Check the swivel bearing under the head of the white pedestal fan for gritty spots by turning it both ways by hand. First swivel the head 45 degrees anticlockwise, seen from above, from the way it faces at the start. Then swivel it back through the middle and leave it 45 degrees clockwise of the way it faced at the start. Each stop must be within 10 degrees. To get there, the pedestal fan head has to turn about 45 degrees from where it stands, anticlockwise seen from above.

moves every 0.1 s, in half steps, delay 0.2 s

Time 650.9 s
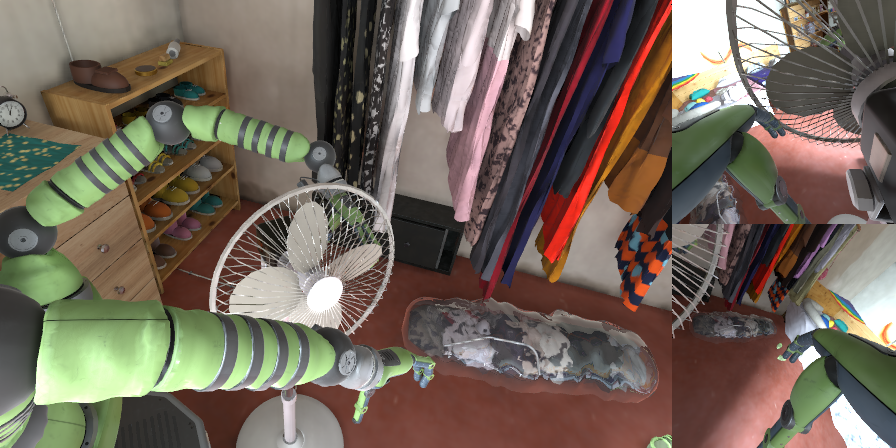C538 R534676348516599497586488549118t515472641i523610644m507611644e433572296 L514674438496596472421515560118t515528641i522392645m506388643e405613484

Lm500501501
Li501494498
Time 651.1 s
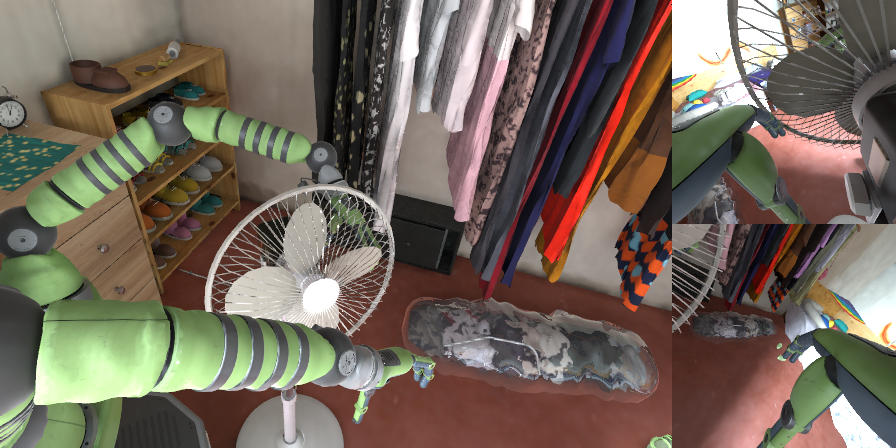C538 R534676348516599497586488549118t515472641i523610644m507611644e433572296 L514674437496596471422515561118t515528641i522392645m507388643e405613483

Li502494498
hold
hold
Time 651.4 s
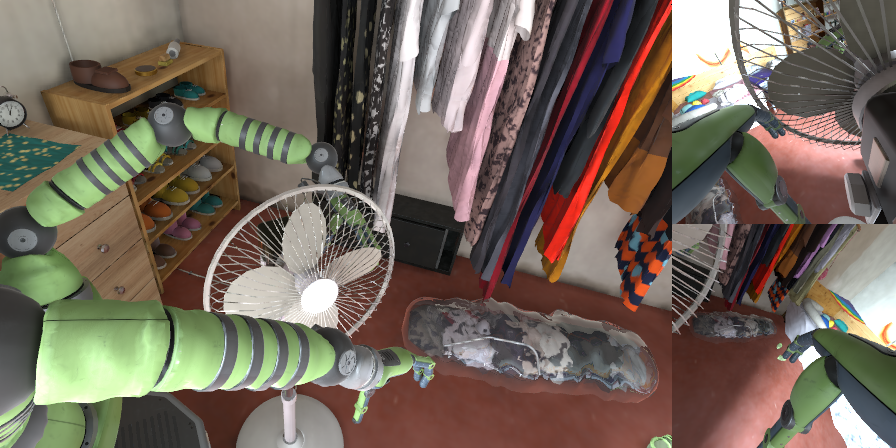C538 R534676348516599497586488549118t515472641i523610644m507611644e433572296 L514674437496596471422515561118t515528641i523391644m507389644e405613483

hold
R499498502
Li501495498
hold
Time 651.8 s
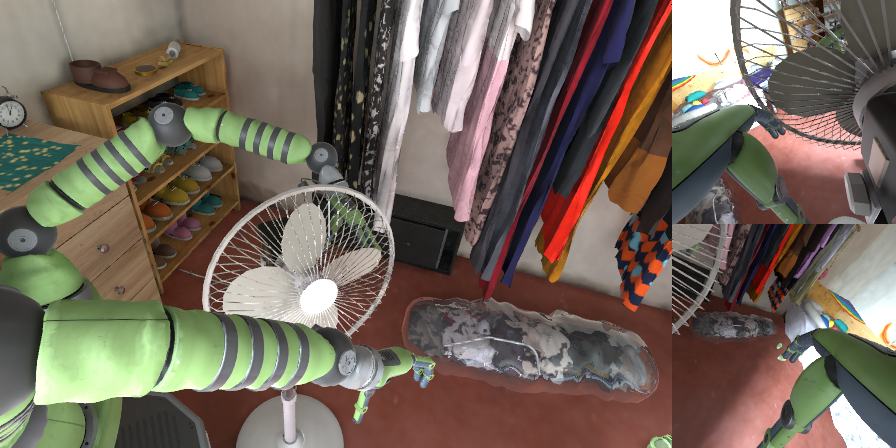C538 R534676348516599497586488549118t515472641i523610644m507611644e433572296 L514674437496596471422515561118t515528641i523390644m507389644e405613483

R497498501 Li501494499
hold
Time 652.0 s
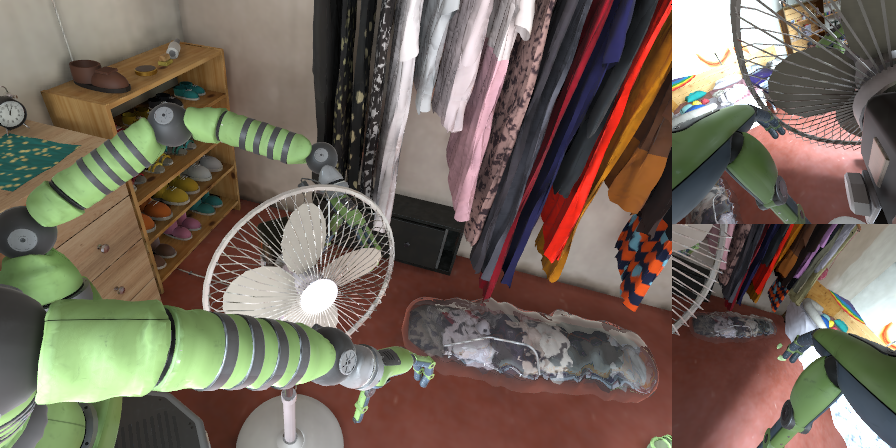C538 R534676348516599497586488549118t515472641i523610644m507611644e433572296 L514674437496596471422515561118t515528641i523389644m507389644e405613483

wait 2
L491496518i501497499
L487496540
